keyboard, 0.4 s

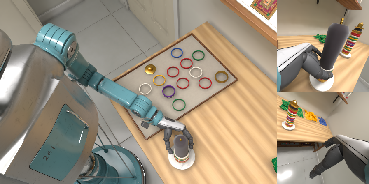R -98 814 -210, 0 100 0, 97 0 -24, 96, tips 15 -12 123, 21 106 124, 4 106 125. L 5 1017 284, 17 60 -78, -98 0 -21, 43, tips 15 -7 124, 15 -86 125, 6 -44 72. Base. Camera 1119, -14 87 47, 99 15 0

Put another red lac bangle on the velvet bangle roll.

L> a1 r7 w44 q3
